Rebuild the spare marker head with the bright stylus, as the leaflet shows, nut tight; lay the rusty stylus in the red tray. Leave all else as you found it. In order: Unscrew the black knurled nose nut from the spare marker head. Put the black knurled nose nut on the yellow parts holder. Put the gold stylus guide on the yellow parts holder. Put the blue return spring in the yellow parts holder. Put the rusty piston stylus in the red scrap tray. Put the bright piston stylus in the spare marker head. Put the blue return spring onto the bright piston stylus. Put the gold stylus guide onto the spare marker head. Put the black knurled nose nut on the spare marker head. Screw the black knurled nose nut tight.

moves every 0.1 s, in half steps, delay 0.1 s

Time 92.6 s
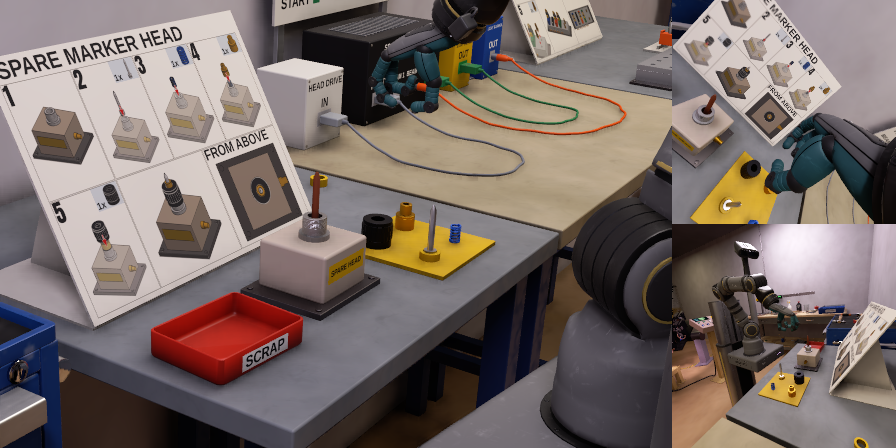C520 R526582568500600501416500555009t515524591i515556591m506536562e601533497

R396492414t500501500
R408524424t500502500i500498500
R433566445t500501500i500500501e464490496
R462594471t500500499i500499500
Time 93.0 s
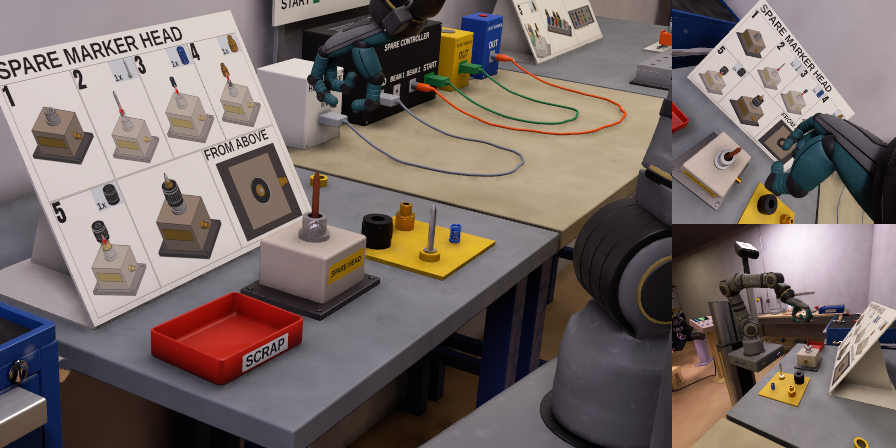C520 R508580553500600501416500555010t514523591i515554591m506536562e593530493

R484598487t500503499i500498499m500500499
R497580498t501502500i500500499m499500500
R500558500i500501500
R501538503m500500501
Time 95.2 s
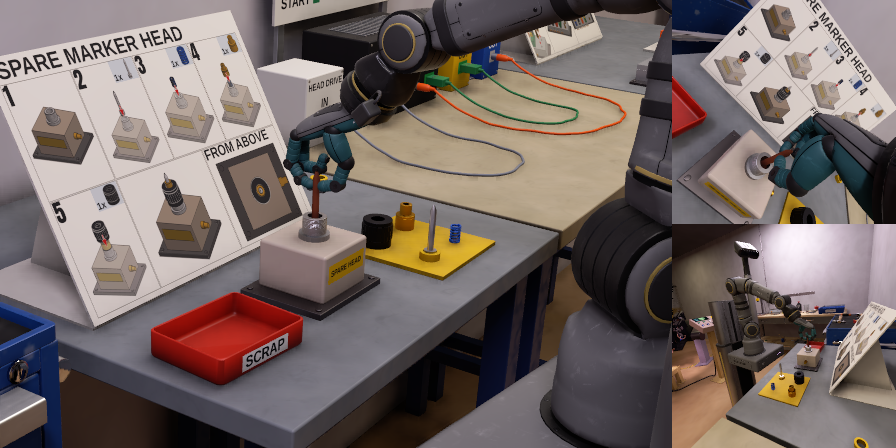C520 R503602549500600500416500555000t515529590i516547591m506536560e585528493

R499480502m500500497
R499472502
R499464502m500500497
R497450493
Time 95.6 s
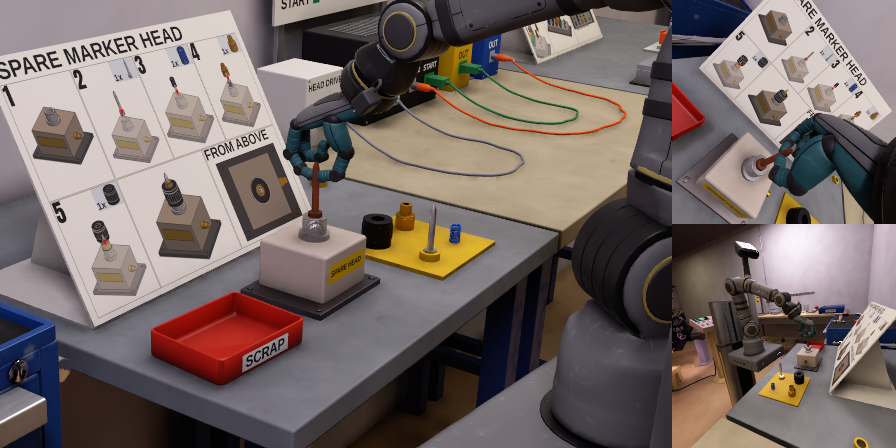C520 R503598549500600500416500555000t515530590i516546591m506536557e587528493

R490436482
R477444454t500503499m500501498
R461468420
R450504396
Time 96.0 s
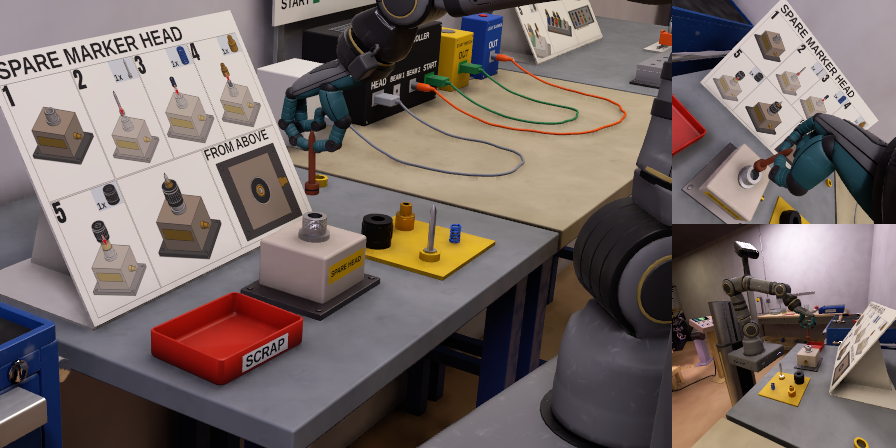C520 R501589544500600500416500555000t515530590i516546591m506537555e590529492

R447536387
R450560396
R457578412
R469582437497498501500
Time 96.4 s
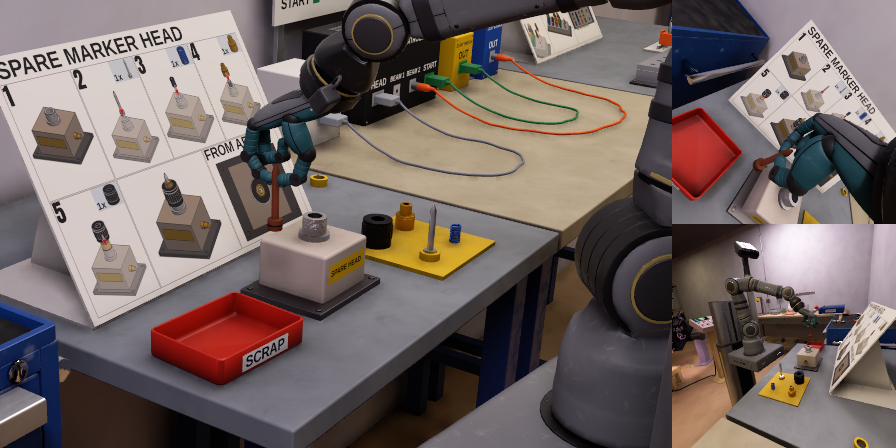C520 R491595525500600501416500555000t515530590i516546591m506538554e587528488

R483574463
R494556484
R499540494
R500524500
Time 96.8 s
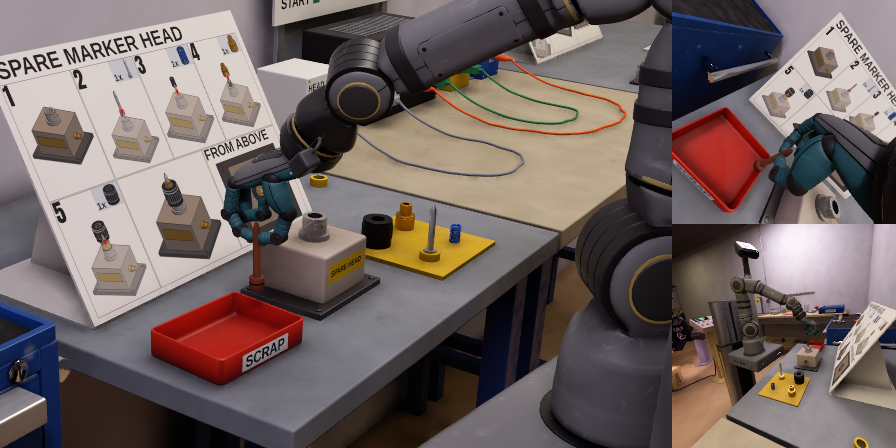C520 R488607519500600500416500554000t515530590i516546591m506538554e580527487

hold
hold
hold
R500500500
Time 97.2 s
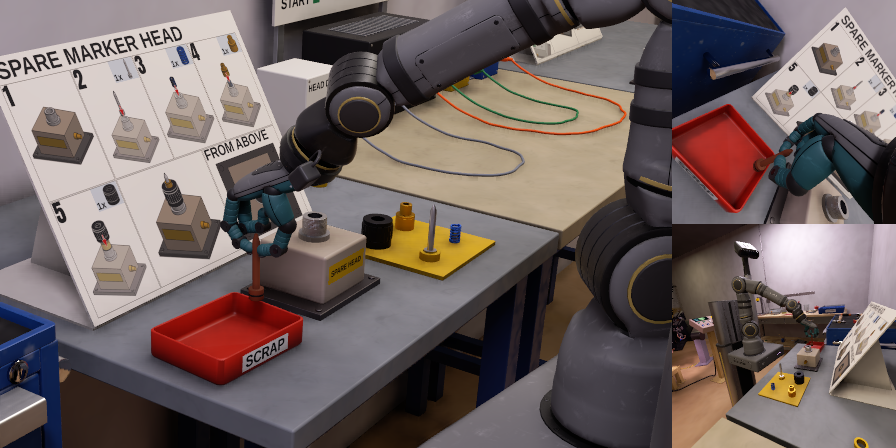C520 R488610518500600500416500554000t515530590i516546591m506538554e579527486

hold
hold
hold
R504506498500504500500
R509514494500506500500
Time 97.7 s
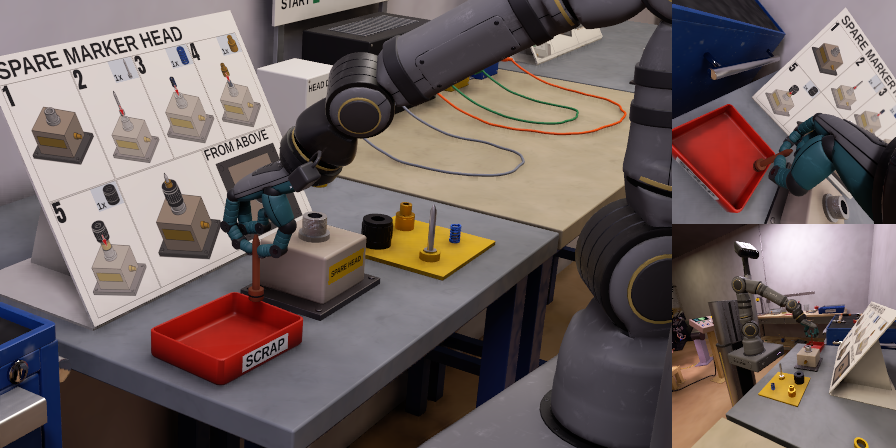C520 R488610518500600500416500554000t515530590i516546591m506538554e579527486

R510528492500508500500
R505538496500508500500
R501538498500508500500
R500534500500508500500
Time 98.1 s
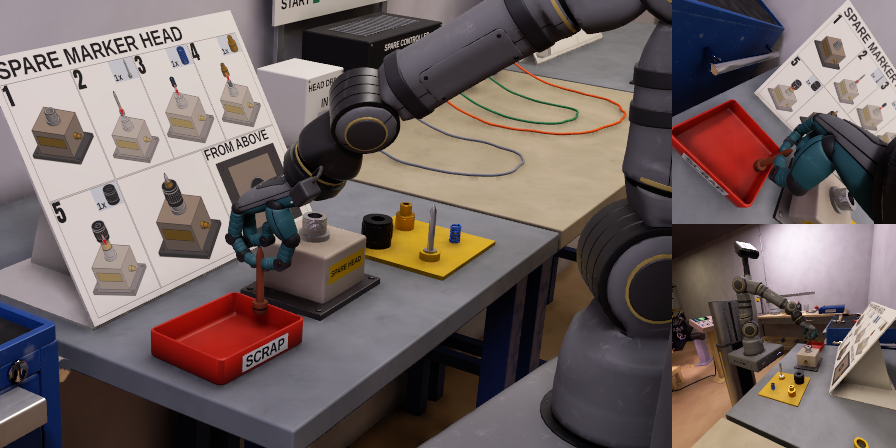C520 R490614517500600500418500557000t515530590i516546591m506538554e577527486

R500524500
R499518502
R495510497
R492504490
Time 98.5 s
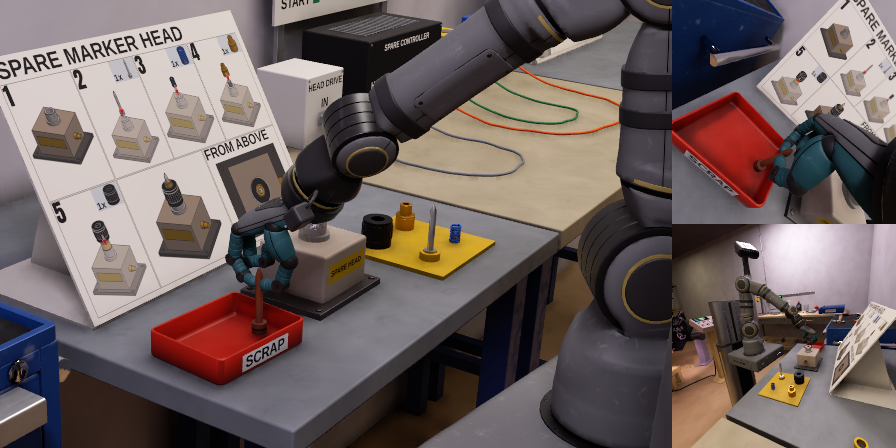C520 R489619517500600500420500560000t515530590i516546591m506538554e574527485

R486500481
R482502476
R477508473
R475512472
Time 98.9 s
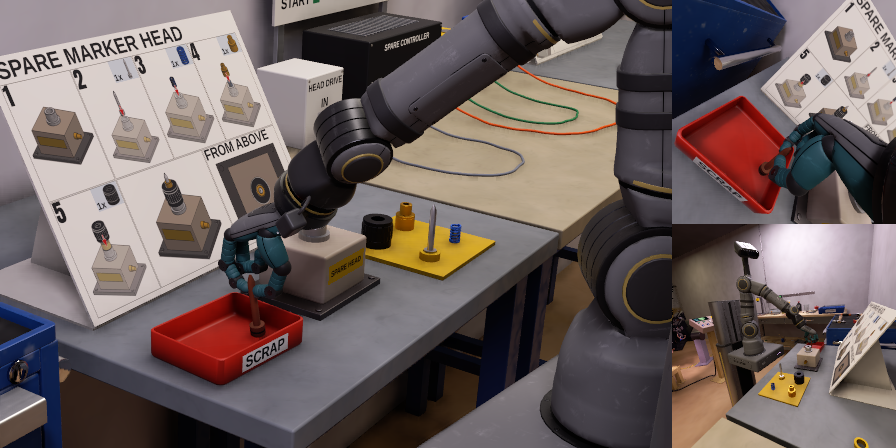C520 R487619514500600500420500560000t515530590i516546591m506538554e572527485

R478518471
R480524473
R480528475t501503499i500497499
R482532479t501502499i500498499m500500501
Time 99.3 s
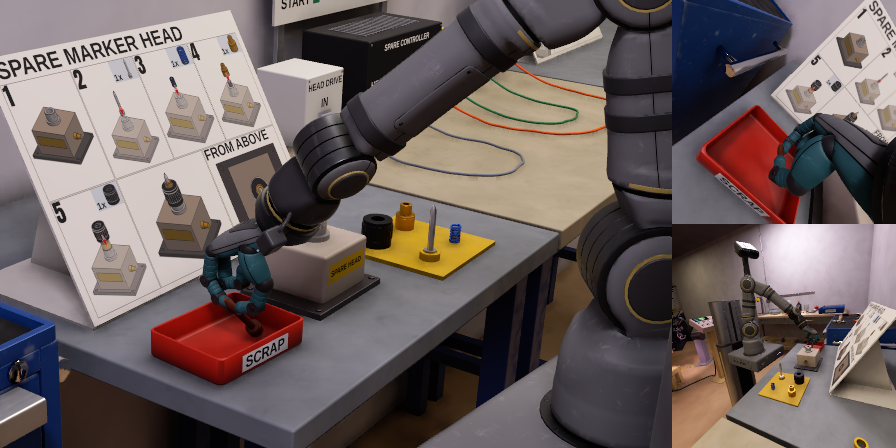C520 R483622509500600500420500560000t515530590i516546591m506538554e567528484

R486530484m500500502
R490528489t500501500i500498500
R494522494
R498516496t499504501i500498501m500499507
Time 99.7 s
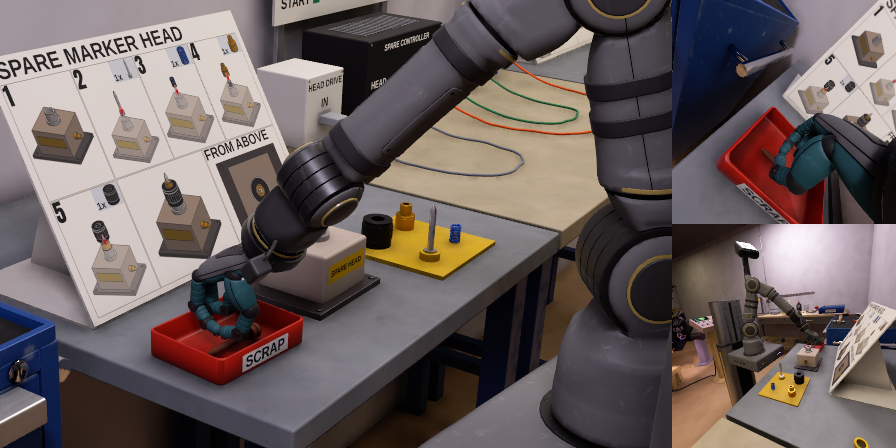C520 R481628505500600500420500560000t516532590i516544591m506537556e561529483

hold
Rt499504500
R501502503t500499500
Rt501502499i501496498m500500499
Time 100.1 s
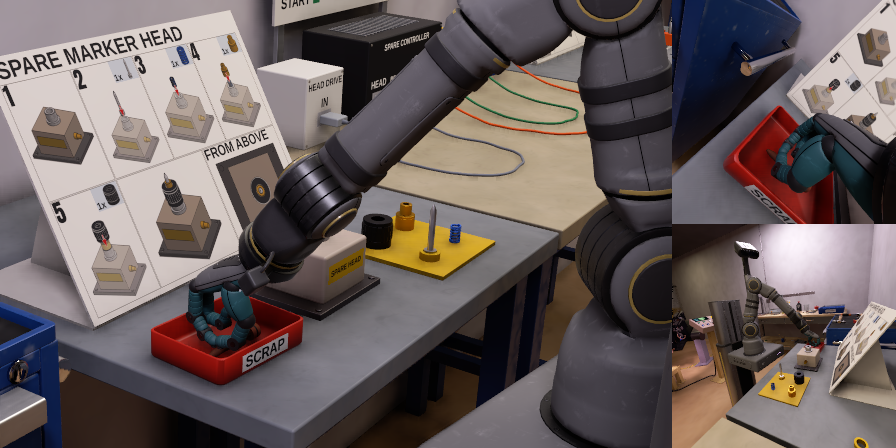C520 R480630505500600500420500560000t514535590i516544592m506536562e560529483

Ri501495497m500500497
R499500502t501503499
R500504500m500500497
R502508501m500500497
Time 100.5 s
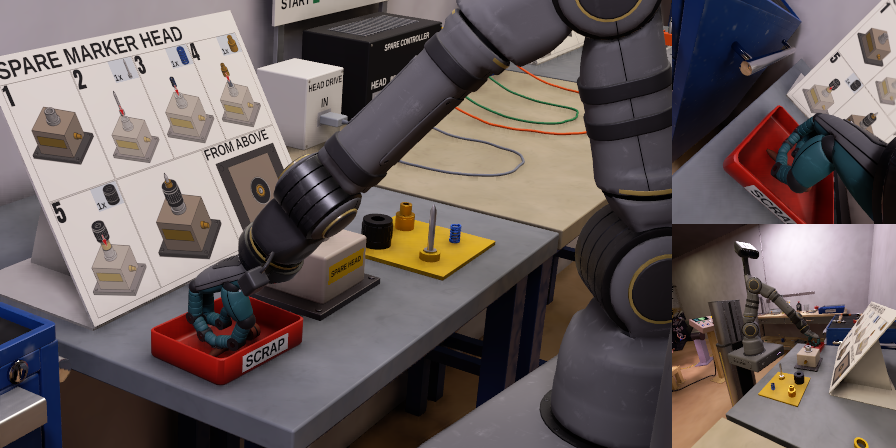C520 R480630505500600500420500560000t515534590i516543592m506536560e560529483

R502510501
R501500503m500500497
hold
Rm500500498
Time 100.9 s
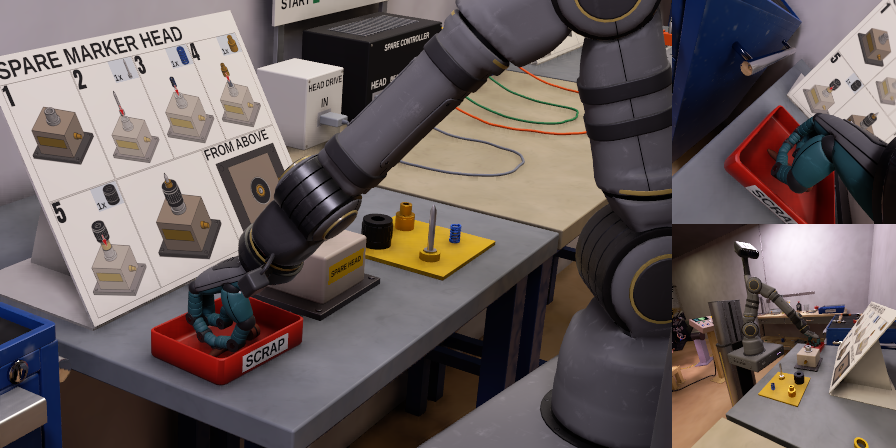C520 R480630505500600500420500560000t515534589i516543591m506536557e559529483

Rm500501498
hold
hold
R501498503t501502499i501497498
Rt500499500i500501499m500500502
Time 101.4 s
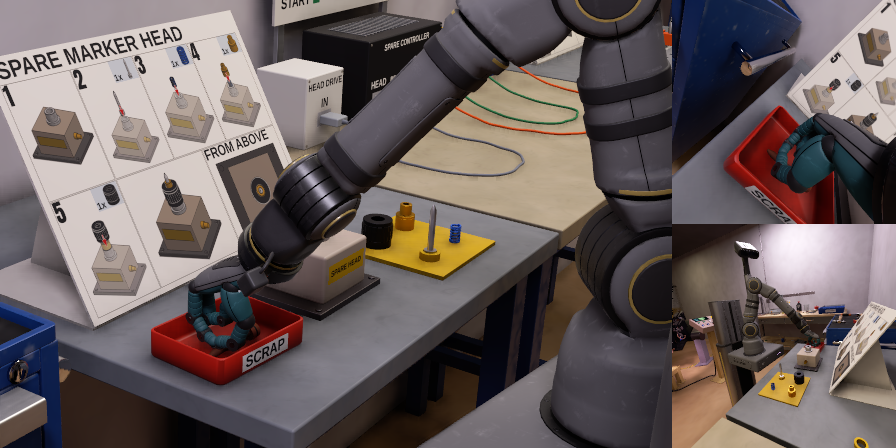C520 R480630505500600500420500560000t515534589i516543591m506537554e560529483

R501492503t500494501i499507500m499499506
R500486500t500492501i499510500m499499507
R500474500i499508501m500500506
R500460500m500500503
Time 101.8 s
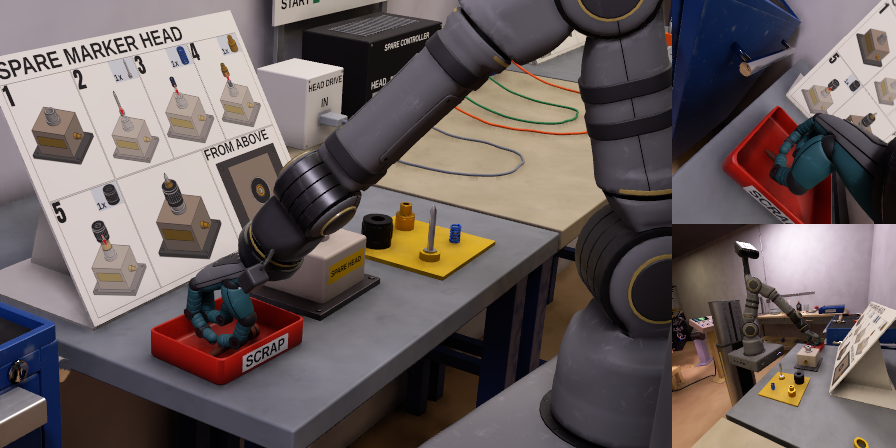C520 R480629505500600500420500560000t515530590i516548591m505536559e560529483

R502436504m500500502
R507416512500498500500
R527410532
R547418556
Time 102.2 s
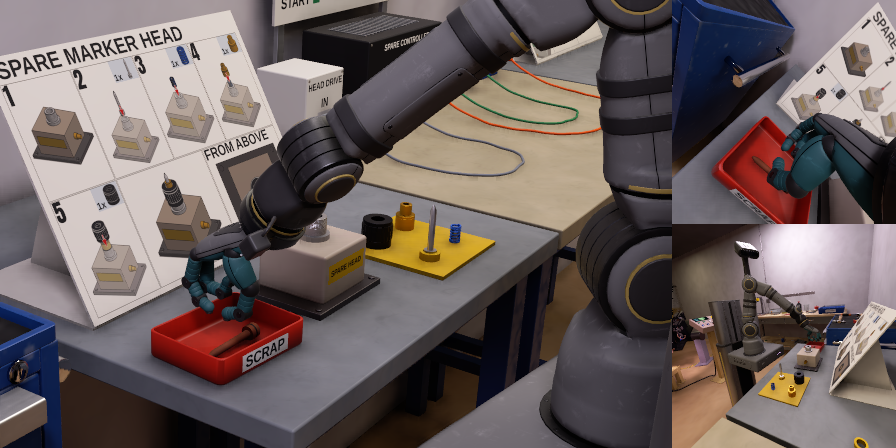C520 R480619505500600500420500560006t515526590i515552592m505536562e568528484

R566434578500498500500
R576448589
R581460595
R582468598499498497500
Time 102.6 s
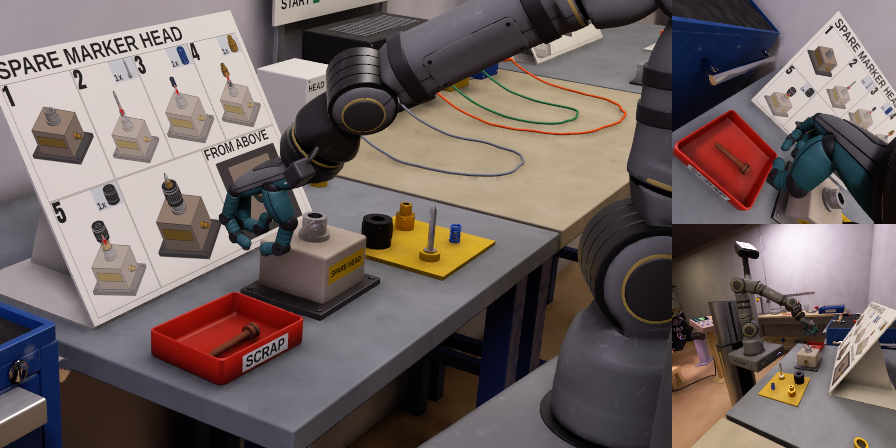C520 R490606517499600500419499559006t515526590i515553592m505536563e583527485

R582472598e566514519
R582476598501498498500
R584480599501498498500
R584482599
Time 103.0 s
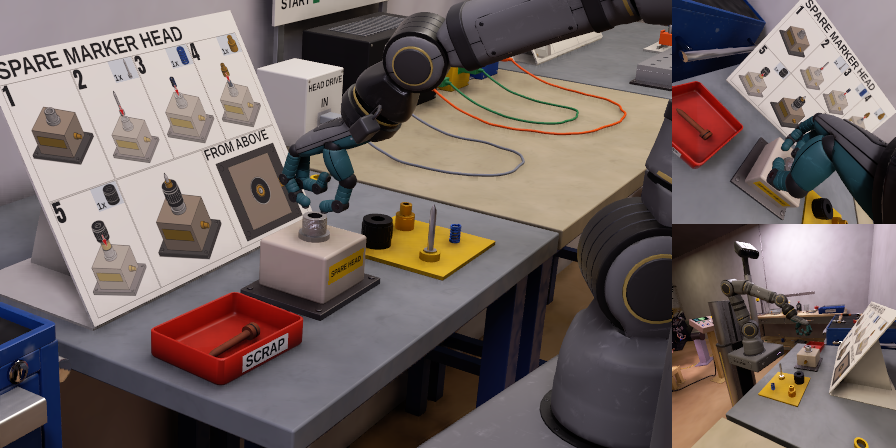C520 R505601533499600500419500558006t515526590i515553592m505536563e595529488

R584486599501498498500
R582488601
R582492601501498498500e537522531
R582496601501498498500
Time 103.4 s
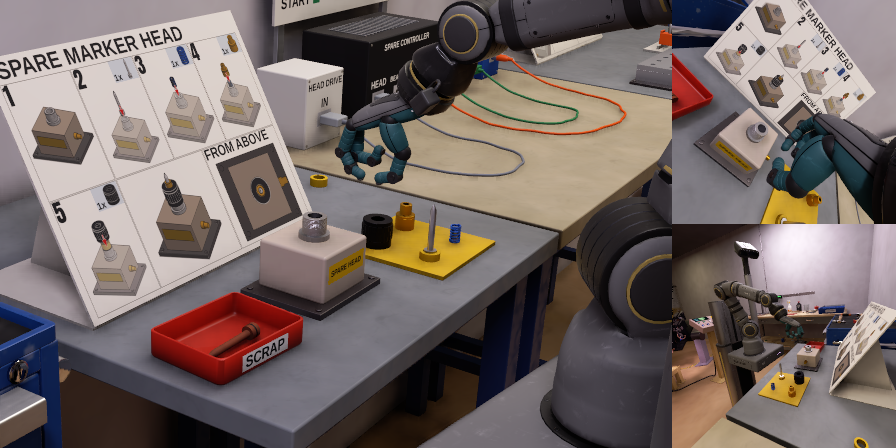C520 R520598551499600500418500557006t515526590i515553592m505536563e603533491

R584502599
R580514594501498498500
R560548570
R535580542500498500500
